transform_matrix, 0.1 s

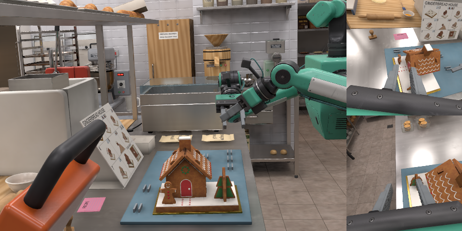R 462 314 259, -4 79 -61, 100 4 0, 50. L 486 506 327, 77 -27 -58, -33 -94 0, 24. Base. Camera 493 1798 582, 11 -98 -19, -99 -11 -5
right matrix: -0.025 0.999 -0.036 0.462 0.614 0.044 0.788 0.314 0.789 -0.003 -0.614 0.259; gripper: 0.050
left matrix: 0.544 -0.333 0.770 0.486 -0.194 -0.943 -0.270 0.506 0.816 -0.003 -0.578 0.327; gripper: 0.024
base: 0.000 0.000 0.000

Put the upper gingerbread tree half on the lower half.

done
